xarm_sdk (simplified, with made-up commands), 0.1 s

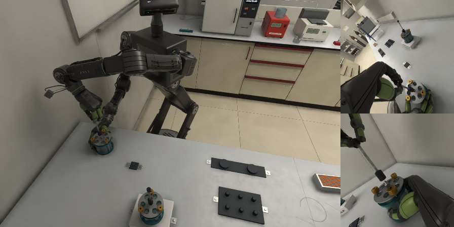R 514 85 37, 30 88 -36, 95 -28 12, 71, tips 15 10 124, 21 103 125, 4 90 126, -12 93 122, -27 93 108. L 513 86 218, 0 0 -100, 27 -96 0, 6, tips 15 -34 124, 24 -54 125, 7 -57 125, -10 -43 56, -22 -42 51. Base. Camera 726 740 824, -54 -49 -69, -68 73 1
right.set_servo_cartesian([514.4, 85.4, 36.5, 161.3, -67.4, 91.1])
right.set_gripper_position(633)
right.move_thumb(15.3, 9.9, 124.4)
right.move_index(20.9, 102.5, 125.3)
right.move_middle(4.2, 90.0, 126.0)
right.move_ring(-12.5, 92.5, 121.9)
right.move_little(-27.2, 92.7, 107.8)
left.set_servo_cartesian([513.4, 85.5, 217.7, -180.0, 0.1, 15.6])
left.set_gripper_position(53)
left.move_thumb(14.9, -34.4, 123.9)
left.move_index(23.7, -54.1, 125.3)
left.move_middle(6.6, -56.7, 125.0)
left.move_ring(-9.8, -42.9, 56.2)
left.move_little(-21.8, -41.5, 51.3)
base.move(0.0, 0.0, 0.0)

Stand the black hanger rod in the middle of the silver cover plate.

right.set_servo_cartesian([514.6, 85.4, 36.6, 160.5, -67.1, 91.8])
right.set_gripper_position(501)
right.move_thumb(14.5, 35.5, 121.3)
right.move_index(22.0, 91.4, 127.9)
right.move_middle(3.8, 82.3, 124.9)
right.move_ring(-12.2, 89.5, 122.1)
right.move_little(-27.1, 92.8, 107.7)
left.set_servo_cartesian([512.2, 86.2, 214.9, -180.0, 0.1, 15.6])
left.set_gripper_position(0)
left.move_thumb(15.8, -41.1, 121.9)
left.move_index(22.8, -50.8, 124.1)
left.move_middle(6.4, -53.0, 123.2)
left.move_ring(-10.1, -42.4, 55.9)
left.move_little(-21.4, -41.5, 51.2)
base.move(-0.1, 0.1, 0.0)
